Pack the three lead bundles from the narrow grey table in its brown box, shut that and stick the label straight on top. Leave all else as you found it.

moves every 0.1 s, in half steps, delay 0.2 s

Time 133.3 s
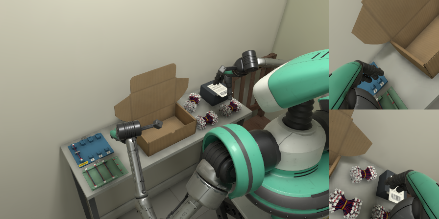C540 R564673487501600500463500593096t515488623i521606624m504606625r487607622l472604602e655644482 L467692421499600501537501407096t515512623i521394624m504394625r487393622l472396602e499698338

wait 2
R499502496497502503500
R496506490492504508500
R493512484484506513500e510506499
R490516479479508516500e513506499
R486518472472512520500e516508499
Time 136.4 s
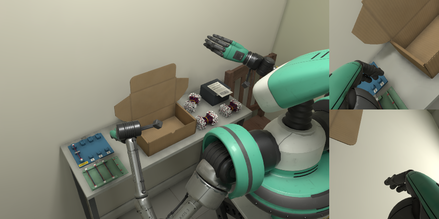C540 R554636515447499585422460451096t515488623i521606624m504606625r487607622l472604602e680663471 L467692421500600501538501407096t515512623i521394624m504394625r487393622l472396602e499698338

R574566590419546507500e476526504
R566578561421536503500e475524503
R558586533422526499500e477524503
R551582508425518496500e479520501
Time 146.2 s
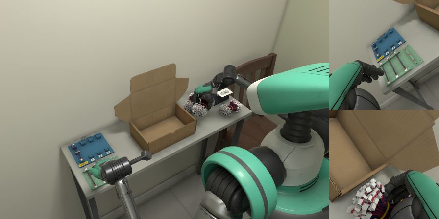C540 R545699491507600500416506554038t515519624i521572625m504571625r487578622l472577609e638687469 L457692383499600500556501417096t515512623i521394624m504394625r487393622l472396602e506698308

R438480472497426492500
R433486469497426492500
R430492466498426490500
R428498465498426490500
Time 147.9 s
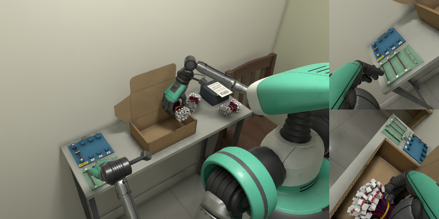C540 R515697479517598512419521445038t515519624i521572625m504571625r487578622l472577609e601670470 L457692382499600501556501417096t515512623i521394624m504394625r487393622l472396602e506698308

R495576511
R497564505
R500548500
R500530500t500507499i500496499r500499500l500499500
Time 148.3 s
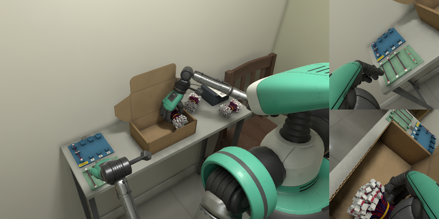C540 R514713483518598511419521445038t515518624i521572625m504571625r487578621l473577609e600675468 L457693383499600500556501417096t515512623i521394624m504394625r487393622l472396602e506698308

Rt499500500i500499500m500499500r500499500l500501500
Rt500499500i500502500m500501500r500501500
Rt500499500i500503500m500503500r500502500l500503500
Rt500499500i500503500m500504500r500504500l500503500
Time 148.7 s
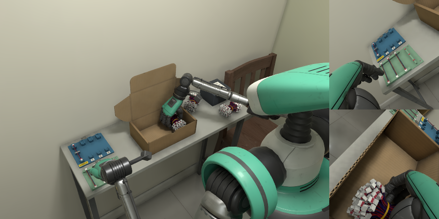C540 R514720483517598512419521445039t516517624i521572625m504570624r487577621l473576609e601677466 L458692382499600501556501417096t515512623i521394624m504394625r487393622l472396602e506698308

Rt500498500i500503500m500504500r500504500l500503500
Rt500496500i500506501m500507501r500505500l500504500
Ri500505500r500502500
Rt500499500r501500500
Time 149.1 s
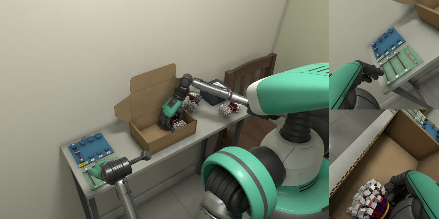C540 R514721483517598512419521445044t515515624i521575625m504573624r487580621l473579609e601678466 L457693383499600500556501417096t515512623i521394624m504394625r487393622l472396602e506698308

Rm500502500r500498500
Rr500498500
hold
hold
R501472498
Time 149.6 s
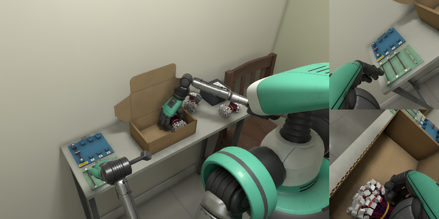C540 R514720483517598512419521445052t515513624i521580625m504580625r487581621l473583609e601677466 L457692383499600500556501417096t515512623i521394624m504394625r487393622l472396602e506698308

R502444496
R506416492
R514410489
R537410491499510502500e537482526
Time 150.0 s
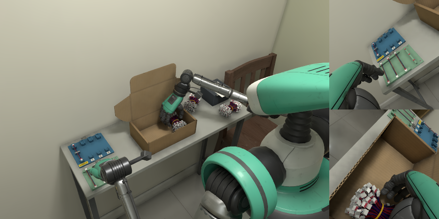C540 R514715483517598512419521445052t515513624i521580625m504580625r487581621l473583609e601676467 L457692383499600500556501417096t515512623i521394624m504394625r487393622l472396602e506698308

R564424499500522504500t500498500i500503500m500503500r500503500l499503500
R592458525498540508500t500495500i500506500m500506500r500506500l500503500
R606492551498554510500
R611518571498562510500r500503500
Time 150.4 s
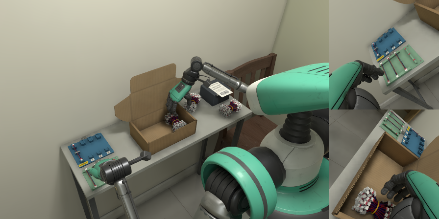C540 R523696482516598511414519453055t515512624i521582625m504582625r487583622l473585609e608673472 L457693382500600501556501417096t515512623i521394624m504394625r487393622l472396602e506698308

R603526578499564511500t500498500l500501500
R581530588499566513500
R552530599499568513500
R506522606499566513500l500501500
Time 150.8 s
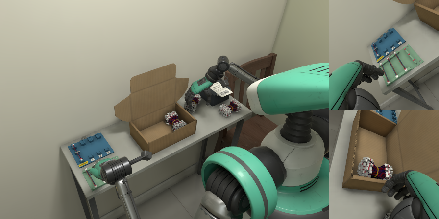C540 R541699494511599504401512488063t515508624i521586625m504586625r487587622l473586609e633680474 L458692383499600501556501417096t515512623i521394624m504394625r487393622l472396602e506698308

R469514605501562512500
R448504584502548510500l500502500
R451500559502532505500
R469498530501516503500
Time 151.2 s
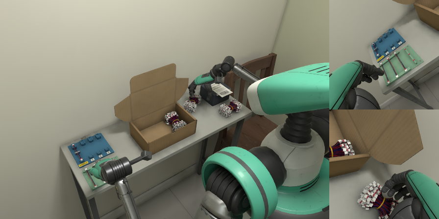C540 R543704517502600500408502538064t515507624i521586625m504586625r487587622l473588609e638681473 L458692383499600501556501417096t515512623i521394624m504394625r487393622l472396602e506698308

R487498509
hold
hold
hold
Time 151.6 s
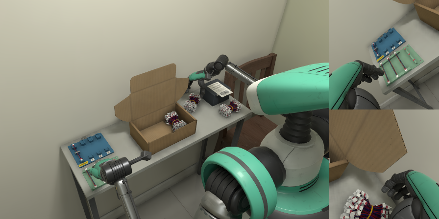C540 R538704522500600499412500548064t515507624i521586625m504586625r487587622l473589609e630680473 L457692383499600500556501417096t515512623i521394624m504394625r487393622l472396602e506698308

hold
R498500499
hold
hold
R500500500
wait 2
R497524503500492500500
R494550504500486500500
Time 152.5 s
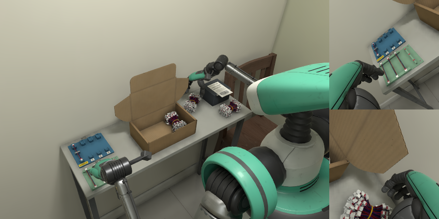C540 R538704522500600500412500547064t515507624i521586625m504586625r487587622l473589609e630680473 L457692383499600500556501417096t515512623i521394624m504394625r487393622l472396602e506698308

R494568504500488500500
R497566503
R500556500
R501542498
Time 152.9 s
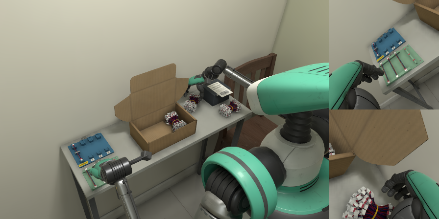C540 R537712523500600500409500541064t515507624i521586625m504586625r487587622l473589609e629683472 L457692383499600500556501417096t515512623i521394624m504394625r487393622l472396602e506698308

R502522501
R500508500
R500500500
Rt500503500i500496500m500497500r500497500l500498500
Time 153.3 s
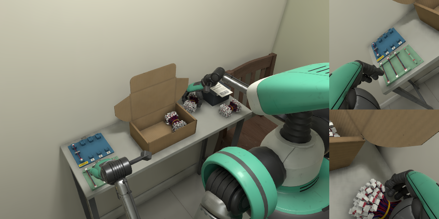C540 R537721523500600500409500541064t515507624i521586625m504586625r487587622l473589609e630686470 L457692382499600501556501417096t515512623i521394624m504394625r487393622l472396602e506698308

Rt500509500i500491500m500492500r500492500l500492500
Rt500512500i500487500m500488500r500488500l500489500
Rt500511500i500488500m500488500r500492500l499489500
Rt500510500i500489500m500488500r500503500l499489500
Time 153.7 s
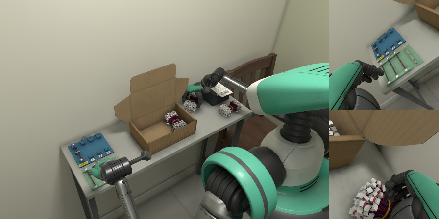C540 R537721523500600500409500541053t515512624i521580625m504581625r487582622l473583610e630686470 L457692382499600500556501417096t515512623i521394624m504394625r487393622l472396602e506698308

Rt500501500i500501500m500501500r500499500l500495500
Rt500506499i500499500m500503500l501500500
Rt500513498i500497499m500503499r500498500l501500500
Rt499513498i500494499m500499499r500498500l501501500
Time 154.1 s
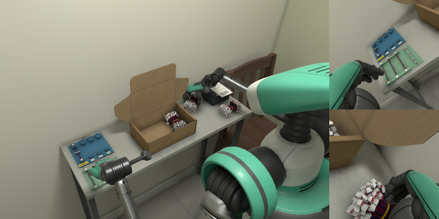C540 R537721523500600500409500541041t516517625i521573626m504572625r487579622l472574609e630686470 L457692383499600500556501417096t515512623i521394624m504394625r487393622l472396602e506698308

Rt499515497i500491498m500495499
Ri500490498r500497499
hold
hold
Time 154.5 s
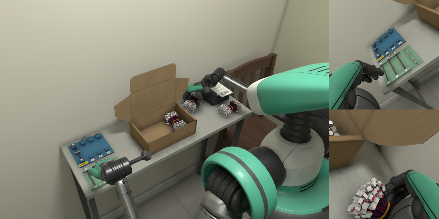C540 R537721523500600500409500541037t516520624i521573625m504572625r487578622l473577609e630686470 L457692383499600500556501417096t515512623i521394624m504394625r487393622l472396602e506698308

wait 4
R503470499
R505444494
R521432472500496500500
R538442441500492500500e558494503
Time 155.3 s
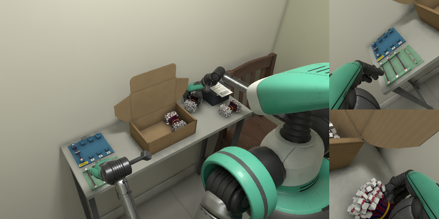C540 R537718523500600500409500541037t516520624i521573625m504571625r487578621l473577609e630685470 L457693383499600500556501417096t515512623i521394624m504394625r487393622l472396602e506698308

R545448413500482500500
R533452394499470502500
R499450392497452501500
R461444398497440501500t498513498l499500500
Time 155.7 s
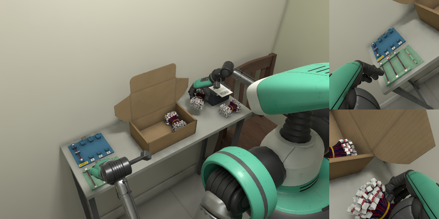C540 R544707510500600501406499533037t516520624i520573625m504571625r487578621l473577609e639684471 L458692383499600500556501417096t515512623i521394624m504394625r487393622l472396602e506698308

R425446410499436502500
R404454421499438502500
R395468427499442502500
R391480430499446502500
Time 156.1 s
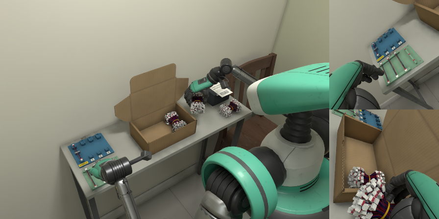C540 R535696491498600500400498494037t515519624i520572625m504571625r487578621l472577609e636682472 L457692383499600500556501417096t515512623i521394624m504394625r487393622l472396602e506698308

R393494431499450502500
R397502433498454504500
R414508443498462504500
R437508456501474503500
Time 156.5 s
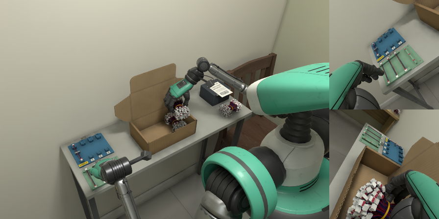C540 R513693476498600499410498457037t515519624i520572625m504571625r487578621l472577609e612678471 L457692383499600500556501417096t515512623i521394624m504394625r487393622l472396602e506698308

R467504476501486503500t501514498i500492499l501499500
R488502492
hold
R502498501
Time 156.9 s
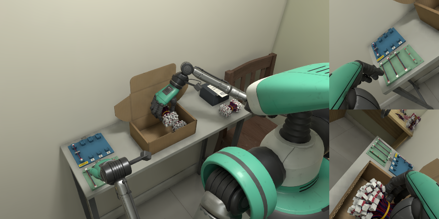C540 R502695468497600498418497443037t515519624i520572625m504571625r487578621l472577609e598674466 L457693382499600500556501417096t515512623i521394624m504394625r487393622l472396602e506698308

hold
hold
R494522508
R489548519
R488570521
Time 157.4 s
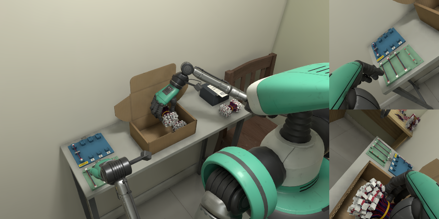C540 R502695469497600498418496443037t515520625i520572626m504571625r487578621l473577609e598674466 L457692383499600500556501417096t515512623i521394624m504394625r487393622l472396602e506698308

R489576519
R492576512
R497568507
R502552505
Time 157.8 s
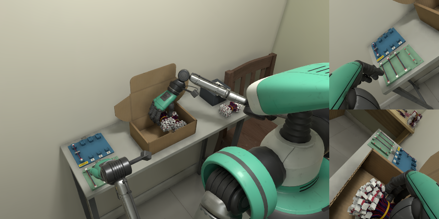C540 R499708472497600498418496443037t515520625i520573626m504571625r487578621l473577609e596677464 L457693383499600500556501417096t515512623i521394624m504394625r487393622l472396602e506698308

R505538504t499510498i500493498r500498500l499499500
R505520503t500503500i500498500m500499500r500499500l499500500
Rt500499500i500501500m500501500r500501500l500501500
Rt500499500i500502500m500502500r500502500l501502500
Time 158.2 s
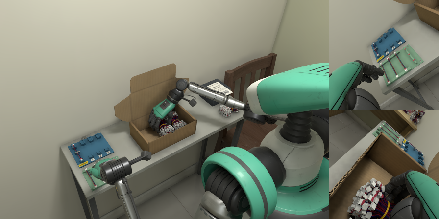C540 R499719474497600498418496443037t515519625i520572626m504571625r487578621l473577609e596680462 L457692383499600500556501417096t515512623i521394624m504394625r487393622l472396602e506698308

Rt500499500i500502500m500503500r500502500l501503500
Rt500498500i500503500m500503500r500503500l500503500
Rt500495500i500506500m500506500r500506500l500506500
Rt500494500m500506500r500504500l500504500
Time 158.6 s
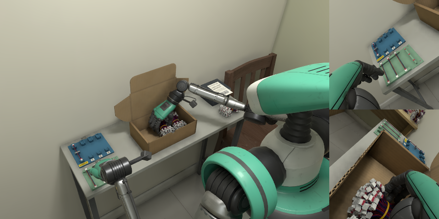C540 R500720474497600498418496443041t515517625i520574626m504573625r487580621l473579609e597681462 L457692383499600500556501417096t515512623i521394624m504394625r487393622l472396602e506698308

Rt500497500r500501500l500501500
Rr500497500
Rt500501500r500496500
hold
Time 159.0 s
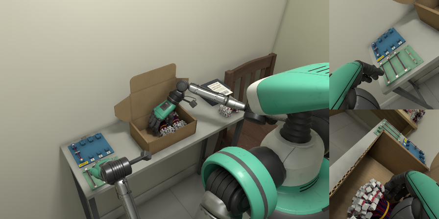C540 R500720474497600498418496443053t515512625i520580626m504580625r487584621l473584609e597681462 L457692382499600500556501417096t515512623i521394624m504394625r487393622l472396602e506698308

Ri501500500
hold
hold
R501472498
R502442496
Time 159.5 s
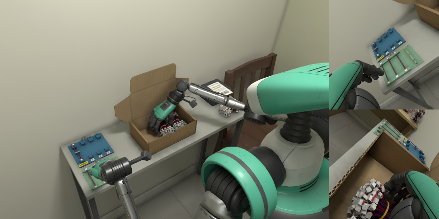C540 R500720474497600498418496443052t515513625i521580626m504580625r487581621l473583609e597681462 L457692382499600500556501417096t515512623i521394624m504394625r487393622l472396602e506698308

R505416494e504470520
R514408489500502500500
R538412489499512502500
R568428496500526504500t500497500i500503500m500503501r500503500l500503500
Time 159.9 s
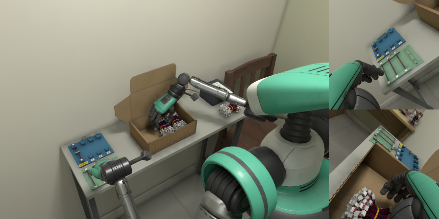C540 R500708473497600498418496443052t515513625i521580626m504580625r487581621l473583609e597678464 L457692383499600501556501417096t515512623i521394624m504394625r487393622l472396602e506698308

R597462518502544510500t500494500i500506500m500506501r500506500
R615490542504556515500m500506500
R623510554503564517500l500502500
R622512556503566517500l500502500
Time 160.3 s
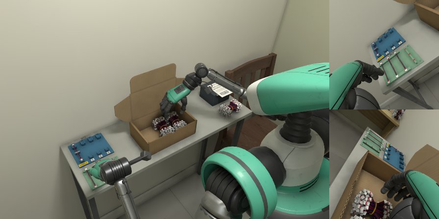C540 R515696474491600501408492463060t515509625i521584626m504584626r487585622l473586609e612680470 L457693382500600501556501417096t515512623i521394624m504394625r487393622l472396602e506698308

R621512553501566516500l500502500
R619510552501564516500
R619512552504562515500
R619512552504562515500
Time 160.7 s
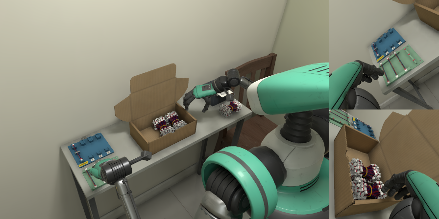C540 R539698486481598509402480508064t515507625i521586626m504587625r487586621l473589609e645688467 L457692383500600501556501417096t515512623i521394624m504394625r487393622l472396602e506698308

R619512552504564515500
R616512553504566515500e601476438
R615512553504564515500e582486432
R610512553504562515500
